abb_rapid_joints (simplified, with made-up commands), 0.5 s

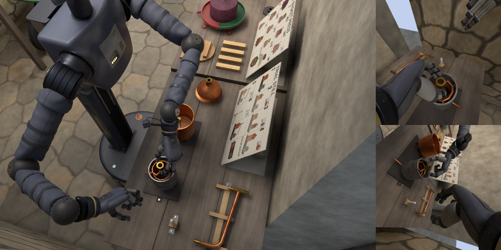R joints -29 54 52 108 101 -81 -98, 390 -497 278, 57 -11 -81, 20 98 0, 40, tips 15 19 124, 24 74 125, 7 75 125, -10 40 66, -21 39 60. L joints 65 -6 -93 83 48 -42 70, 393 -292 176, -33 -41 -85, -78 63 0, 41, tips 15 -18 124, 23 -75 126, 6 -75 125, -10 -41 65, -21 -40 59. Torso joints 753. Base. Camera 680 -607 1217, -21 43 -88, 94 34 -6
T_ROB_R: MoveAbsJ [-28.6,53.8,51.9,107.7,101.3,-81.2,-97.6], v10, fine, tool0;
T_ROB_R: g_MoveTo 40.4;
T_ROB_R: Set_thumb [14.6,19.3,123.9];
T_ROB_R: Set_index [23.8,74.4,125.2];
T_ROB_R: Set_middle [6.6,74.9,124.8];
T_ROB_R: Set_ring [-9.9,40.4,66.2];
T_ROB_R: Set_little [-21.1,39.4,59.6];
T_ROB_L: MoveAbsJ [65.4,-5.6,-92.5,83.1,48.5,-42.2,69.7], v10, fine, tool0;
T_ROB_L: g_MoveTo 41.3;
T_ROB_L: Set_thumb [15.2,-18.4,124.4];
T_ROB_L: Set_index [23.3,-74.6,125.5];
T_ROB_L: Set_middle [6.2,-74.8,125.4];
T_ROB_L: Set_ring [-10.2,-40.8,65.4];
T_ROB_L: Set_little [-21.4,-39.6,59.3];
Set_torso [753.1];
Set_base [0.0,0.0,0.0];

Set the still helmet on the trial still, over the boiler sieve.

T_ROB_R: MoveAbsJ [-22.7,56.0,35.7,105.6,97.8,-66.1,-81.5], v150, fine, tool0;
T_ROB_R: g_MoveTo 31.3;
T_ROB_R: Set_thumb [15.2,24.6,123.9];
T_ROB_R: Set_index [23.8,69.3,124.9];
T_ROB_R: Set_middle [6.6,70.9,124.8];
T_ROB_R: Set_ring [-9.9,40.4,65.6];
T_ROB_R: Set_little [-21.1,38.4,59.6];
T_ROB_L: MoveAbsJ [70.8,-2.8,-90.9,91.1,49.3,-51.5,72.3], v100, fine, tool0;
T_ROB_L: g_MoveTo 41.4;
T_ROB_L: Set_thumb [15.0,-18.0,124.4];
T_ROB_L: Set_index [23.2,-74.7,125.5];
T_ROB_L: Set_middle [6.2,-75.1,125.4];
T_ROB_L: Set_ring [-10.2,-40.8,65.3];
T_ROB_L: Set_little [-21.8,-39.6,58.6];
Set_torso [754.7];
Set_base [0.2,0.0,0.0];
